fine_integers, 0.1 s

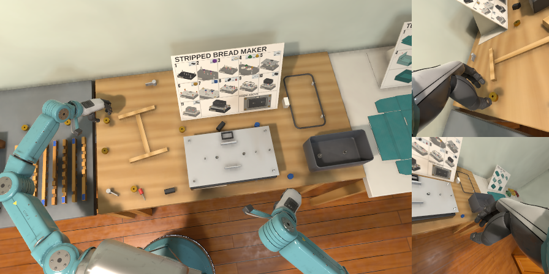R 417 -321 263, 0 0 -100, 87 -49 0, 26, tips 15 26 125, 24 67 126, 7 67 126. L 613 408 66, 0 -1 -100, -87 49 0, 37, tips 15 -21 125, 23 -73 125, 6 -73 125. Base. Camera 268 -124 1195, 31 8 -95, 26 -97 0
41745,-32055,26300,-27071,-15936,43,2615,1460,2594,12472,2420,6701,12557,650,6717,12554,61296,40840,6588,15790,-27128,76,3741,1482,-2083,12452,2342,-7322,12548,626,-7325,12521,0,0,0

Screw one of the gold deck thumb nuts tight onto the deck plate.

41765,-32065,26276,-27071,-15936,53,2620,1474,2654,12473,2418,6705,12555,648,6677,12551,61380,41077,6095,15939,-27047,59,3744,1497,-2055,12454,2339,-7329,12545,623,-7333,12517,-3,-8,0
